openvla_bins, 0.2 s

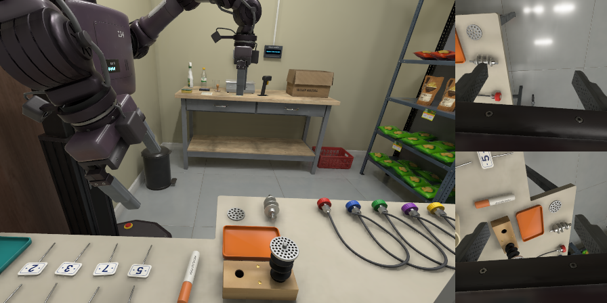R -146 35 374, 21 68 70, 5 -73 68, 110. L 45 -203 694, -5 91 41, 14 -40 90, 110. Camera 1220, 5 -91 -41

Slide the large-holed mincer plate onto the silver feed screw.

144 142 143 142 120 108 255 128 128 128 128 128 128 255
